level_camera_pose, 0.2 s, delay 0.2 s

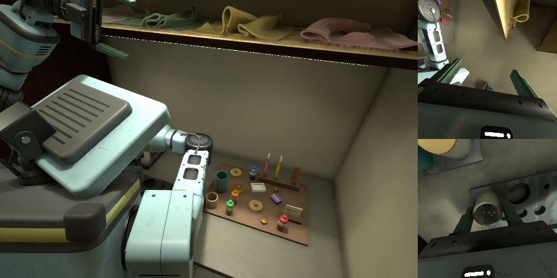R -310 659 703, 0 100 0, 94 0 -34, 61. L -189 87 557, 92 32 -21, 31 -95 -4, 110. Base. Camera 734, 2 57 82, 100 -3 0
R423665426500600500594500466061 L453522389592532479531405496110 B500500500

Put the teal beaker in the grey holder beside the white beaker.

R423658426
